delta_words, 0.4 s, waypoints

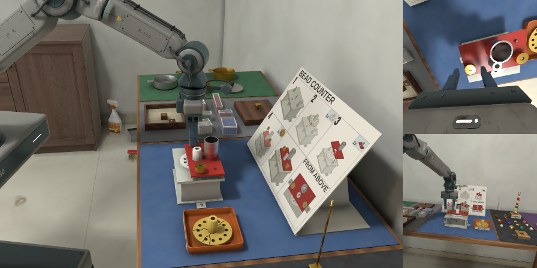R -11 514 905, 2 100 0, 0 0 -100, 51. Camera 636, 1 49 87, 100 -2 0

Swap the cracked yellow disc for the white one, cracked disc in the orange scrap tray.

R left 12 up 31 near 1 tipnear 1 ccw 3 tipright 13 open 4
